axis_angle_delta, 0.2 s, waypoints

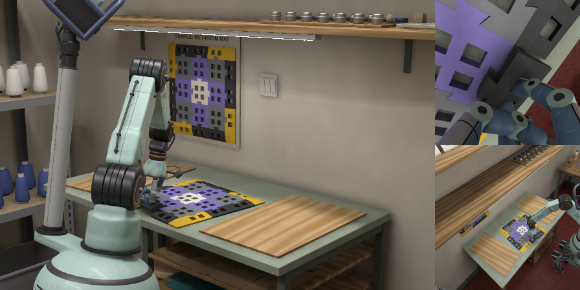R 340 304 39, -20 4 -98, -97 10 21, 23, tips 0 28 103, 14 6 147, -13 6 147. Base. Camera -1079 -1336 749, 71 66 -23, 68 -73 0

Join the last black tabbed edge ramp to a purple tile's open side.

position: -0.2 -0.1 -0.5; rotation: 0.52 0.48 0.71 0.7; gripper: 0.8; thumb: 0.0 0.0 -0.1; index: -1.3 -0.1 -0.6; middle: 1.3 -0.1 -0.5
base: 0.0 0.0 0.0
